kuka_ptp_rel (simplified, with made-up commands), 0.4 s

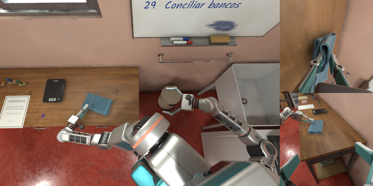R joints 76 -8 -88 87 -81 45 -63, 291 329 1073, -42 77 -48, 82 55 16, 144. L joints -36 18 122 47 133 -127 31, -134 768 839, 88 32 -35, 33 13 94, 19. Torso joints 361. Camera 6 293 1942, 22 21 -95, 70 -72 0

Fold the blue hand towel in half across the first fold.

R: PTP_REL {A1 0.01, A2 0.03, A3 0.00, A4 0.05, A5 -0.02, A6 -0.02, A7 0.03}
L: PTP_REL {A1 -2.63, A2 -0.24, A3 0.44, A4 -2.14, A5 2.00, A6 -1.69, A7 -0.40}
